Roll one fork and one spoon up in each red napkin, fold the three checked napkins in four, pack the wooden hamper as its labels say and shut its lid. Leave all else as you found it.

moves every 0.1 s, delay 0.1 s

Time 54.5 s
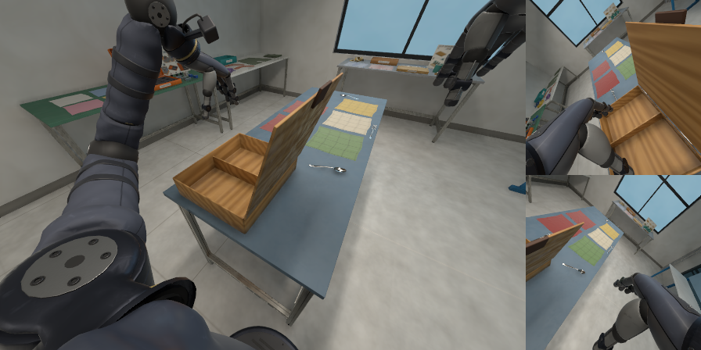C543 R582522328500600500554500584096t515488623i521606624m504606625r487607622l472604602e609514250 L477546370500600500446500416096t515512623i521394624m504394625r487393622l472396602e417561335 E532542

hold
E509499
E533495
E566490
E599485
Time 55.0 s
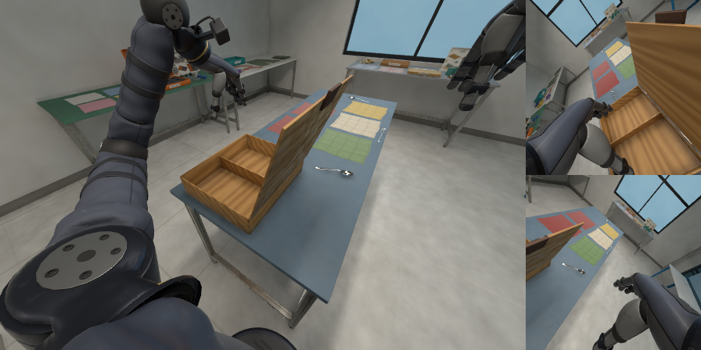C542 R589522322500600500559500580096t515488623i521606624m504606625r487607622l472604602e610514242 L487546372500600500441500420096t515512623i521394624m504394625r487393622l472396602e425561341 E536542

E624482
E635480
E632481
E613483
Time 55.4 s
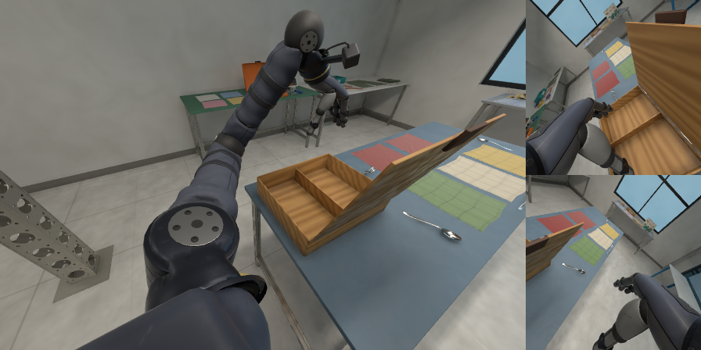C538 R624524267500600500591500541096t515488623i521606624m504606625r487607622l472604602e603516187 L559548361500600500409500459096t515512623i521394624m504394625r487393622l472396602e490562364 E565537

E582488
hold
hold
hold
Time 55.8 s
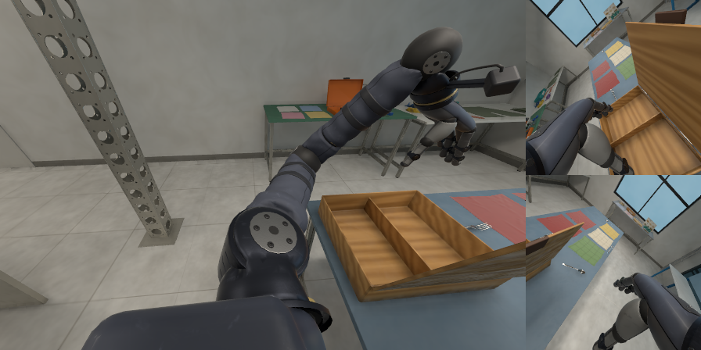C535 R630525224500600500600500508096t515488623i521606624m504606625r487607622l472604602e583517156 L600549334500600500400500492096t515512623i521394624m504394625r487393622l472396602e537563360 E585535

hold
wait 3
R500499500 L500499500
R500493500e500494500 L500493500e500494500
R500485500e500485500 L500485500e500485500
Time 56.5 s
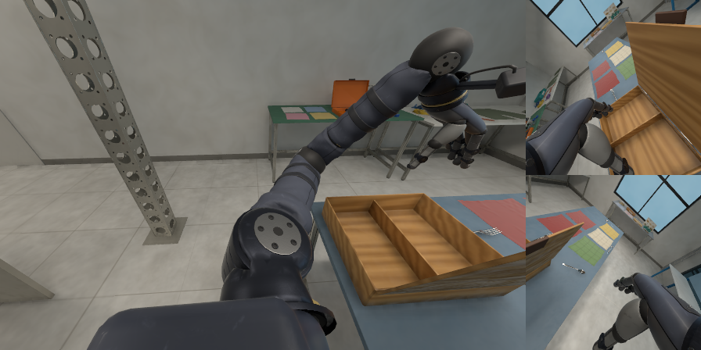C535 R630525222500600500600500506096t515488623i521606624m504606625r487607622l472604602e582517155 L602549332500600500400500494096t515512623i521394624m504394625r487393622l472396602e538564360 E586534

R499478500e500479500 L499478499e500479500
R499474499e499476501 L499474499e503476499
R499475499e499477501 L500474499e503477499
R500478500e499478501 L500478500e501479499
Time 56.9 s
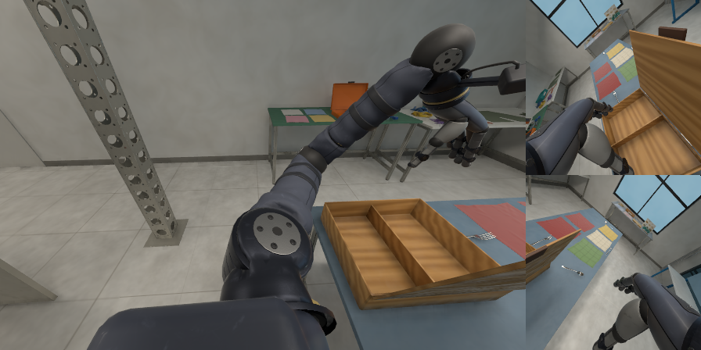C535 R630523222500600500600500506096t515488623i521606624m504606625r487607622l472604602e582517155 L602547332500600500400500494096t515512623i521394624m504394625r487393622l472396602e539564360 E586534

R500480500e500480500 L500480500e500480500
R500480500e500480500 L500480501e500480500
R500481500e500481500 L500481500e499480500
R500484500e501482499 L499484500e497483501
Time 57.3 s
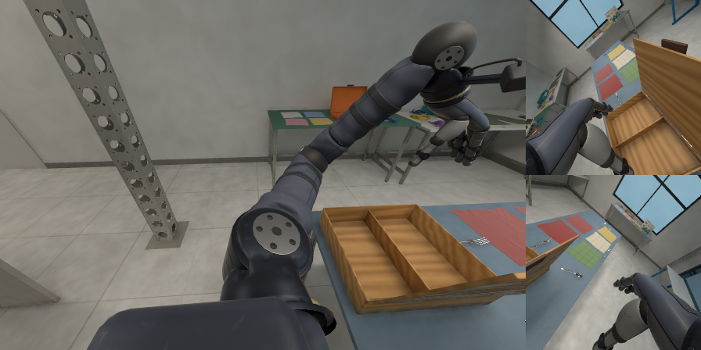C535 R630523222500600500600500506096t515488623i521606624m504606625r487607622l472604602e582517155 L602547332500600500400500494096t515512623i521394624m504394625r487393622l472396602e540563359 E586534

R500490500e502487497 L499490500e495488502
Re501495498 L500497500
hold
hold
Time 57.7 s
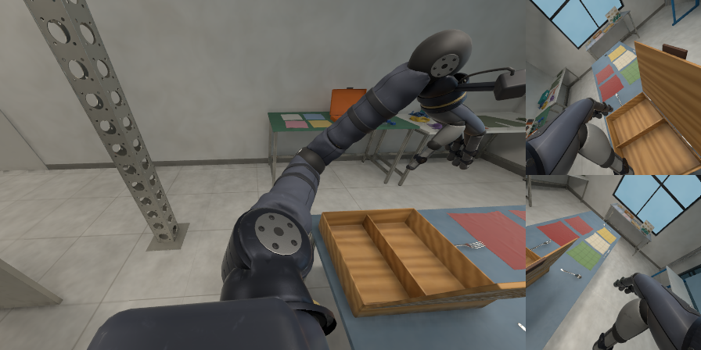C535 R630525222500600500600500506096t515488623i521606624m504606625r487607622l472604602e582517155 L602549332500600500400500494096t515512623i521394624m504394625r487393622l472396602e538564360 E586534

R500499500
hold
B500500502
B500500507
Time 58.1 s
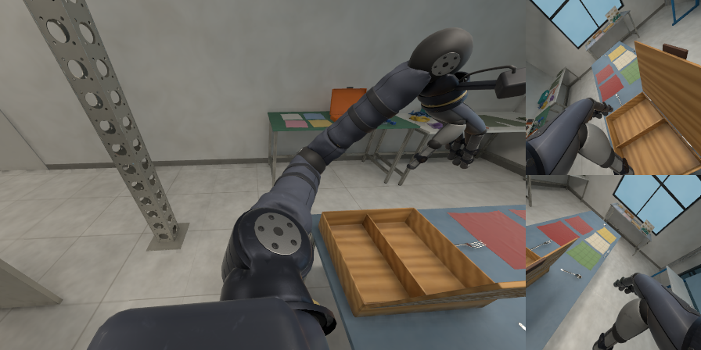C535 R630525222500600500600500506096t515488623i521606624m504606625r487607622l472604602e582517155 L602549332500600500400500494096t515512623i521394624m504394625r487393622l472396602e539564360 E586534

B500500514
B500500521
B500500527
B500500534
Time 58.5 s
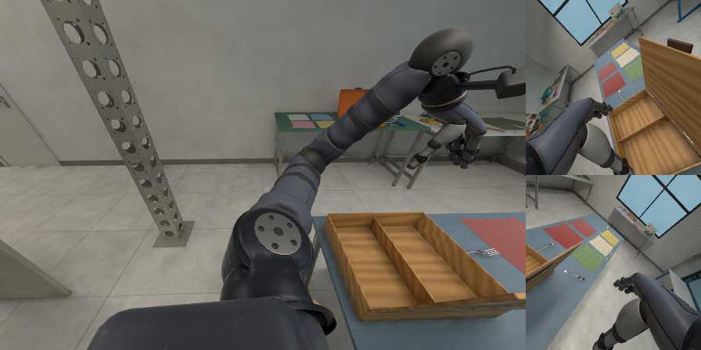C535 R630525222500600500600500506096t515488623i521606624m504606625r487607622l472604602e581517154 L602549333500600500400500494096t515512623i521394624m504394625r487393622l472396602e540564359 E586534

R499500501 L499500501 B500500541
B500500547
B500500552
L499499501 B500500557
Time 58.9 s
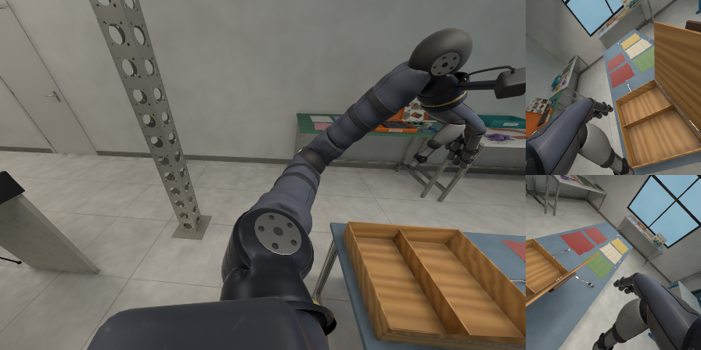C535 R630525223500600500600500506096t515488623i521606624m504606625r487607622l472604602e581517153 L602549333500600500400500494096t515512623i521394624m504394625r487393622l472396602e541564359 E586534

R500499501 B500500562
B500500566
R499499501 L499500500 B500500571
B500500575
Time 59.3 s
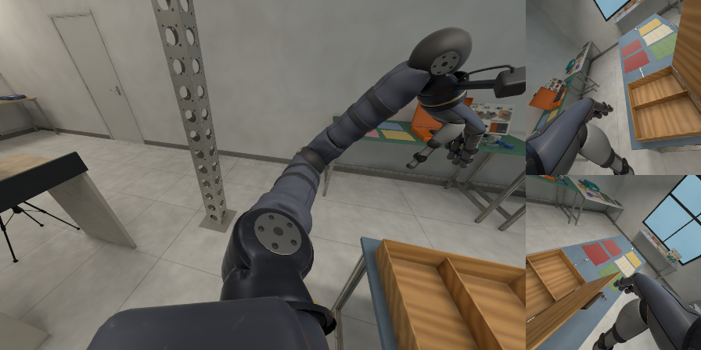C535 R630525223500600500600500506096t515488623i521606624m504606625r487607622l472604602e580517153 L601549333500600500400500494096t515512623i521394624m504394625r487393622l472396602e542564359 E586534

B500500578
B500500580
R499500500 L499500500 B500500582
B500500584
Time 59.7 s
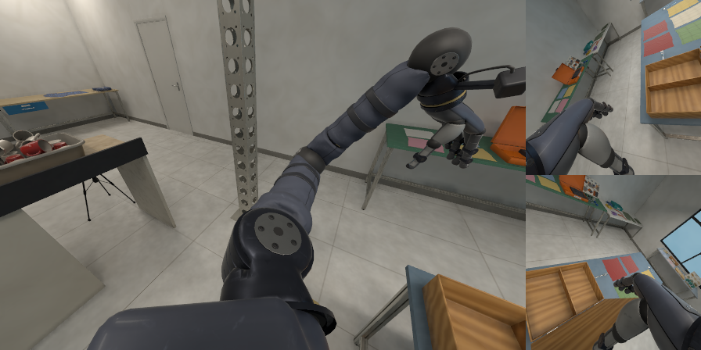C535 R630525223500600500600500506096t515488623i521606624m504606625r487607622l472604602e580517152 L601549333500600500400500494096t515512623i521394624m504394625r487393622l472396602e542564358 E586534

B500500585
L499499500 B500500586
B500500586
B500500586
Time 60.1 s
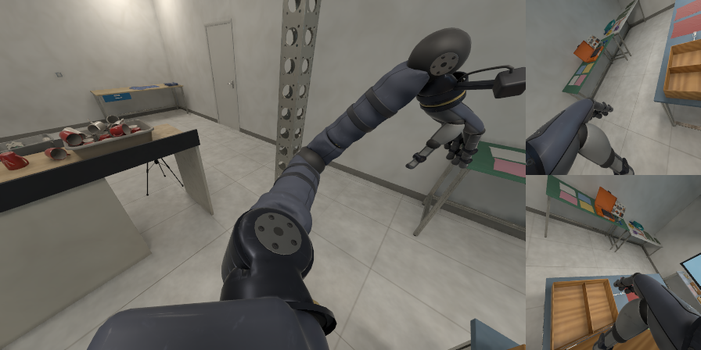C535 R630525223500600500600500506096t515488623i521606624m504606625r487607622l472604602e580517152 L601549333500600500400500494096t515512623i521394624m504394625r487393622l472396602e542564358 E586534

B500500584
B500500582
B500500580
B500500578
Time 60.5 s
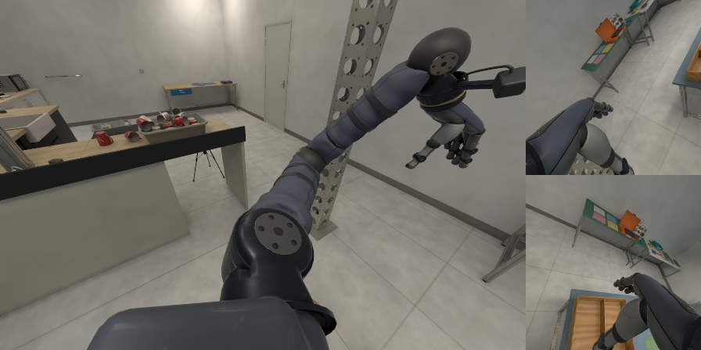C535 R630525223500600500600500506096t515488623i521606624m504606625r487607622l472604602e582517155 L601549333500600500400500494096t515512623i521394624m504394625r487393622l472396602e538564360 E586534

B500500574
B500500570
B500500565
B500500561
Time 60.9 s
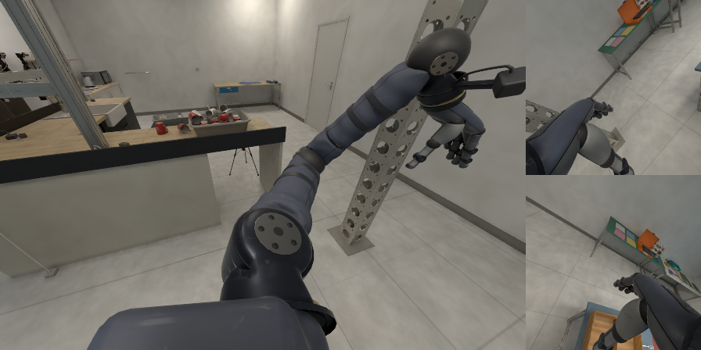C535 R630525223500600500600500506096t515488623i521606624m504606625r487607622l472604602e580517153 L601549333500600500400500494096t515512623i521394624m504394625r487393622l472396602e541564358 E586534

B500500555
B500500550
B500500544
R500500498 L500500498 B500500539
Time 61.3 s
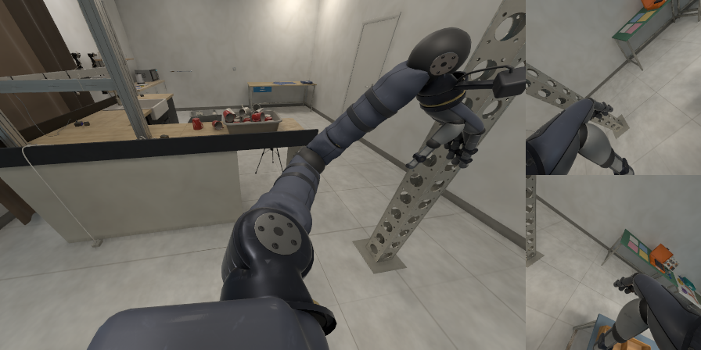C535 R630525223500600500600500506096t515488623i521606624m504606625r487607622l472604602e581517153 L601549333500600500400500494096t515512623i521394624m504394625r487393622l472396602e540564359 E586534

B500500532
B500500525
L501499499 B500500519
R500500498 B500500512
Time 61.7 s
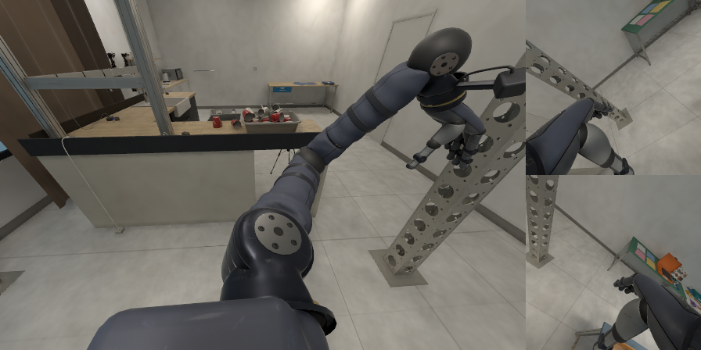C535 R630525223500600500600500506096t515488623i521606624m504606625r487607622l472604602e582517154 L601549333500600500400500494096t515512623i521394624m504394625r487393622l472396602e539564359 E586534

L501500498
B503500501
B508500500
L501500500 B514500499
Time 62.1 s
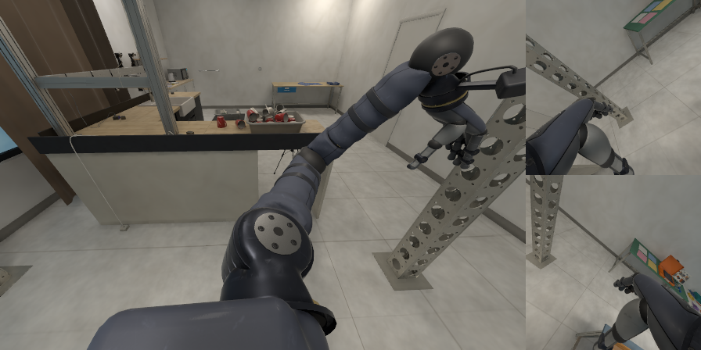C535 R630524222500600500600500506096t515488623i521606624m504606625r487607622l472604602e582517155 L602549332500600500400500494096t515512623i521394624m504394625r487393622l472396602e539564360 E586534

B520500499
B526500500
B532500500
B537500499
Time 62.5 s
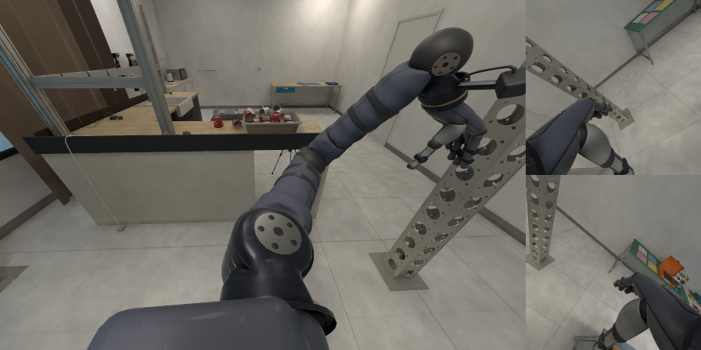C535 R630525222500600500600500506096t515488623i521606624m504606625r487607622l472604602e581517154 L602549332500600500400500494096t515512623i521394624m504394625r487393622l472396602e537564360 E586534

B543500499
B548500500
B552500500
B556500500
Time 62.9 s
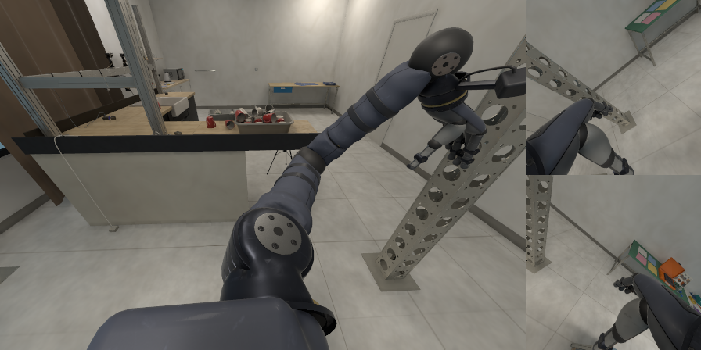C535 R630525222500600500600500506096t515488623i521606624m504606625r487607622l472604602e580517155 L602549332500600500400500494096t515512623i521394624m504394625r487393622l472396602e536564360 E586534

B560500500
B564500500
B566500499
B569500499
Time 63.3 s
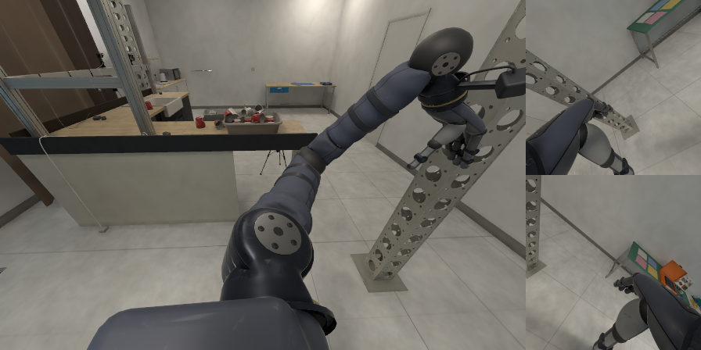C535 R630525222500600500600500506096t515488623i521606624m504606625r487607622l472604602e582517155 L602549332500600500400500494096t515512623i521394624m504394625r487393622l472396602e539564360 E586534

B571500499
B572500500
B573500500
B573500500
